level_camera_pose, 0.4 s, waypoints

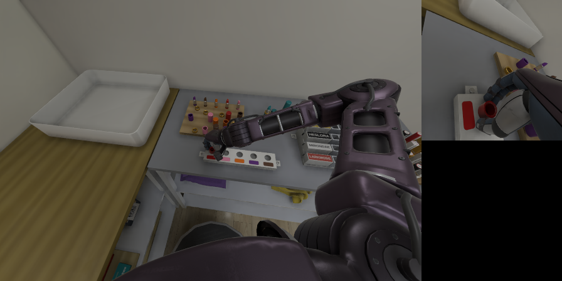R 4 497 311, -3 100 -3, -67 0 74, 27, tips 13 18 105, 21 57 105, 6 58 105, -8 36 48, -19 35 43. Head -14 54. Camera 528, 0 81 58, 100 0 0
R501624328497600497433500574027t500500500i500500500m500500500r500500500l500500500 E500500

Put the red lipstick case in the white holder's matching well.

R501623328497600497433500574037t500498499i499507500m499509500r500498506l501497505
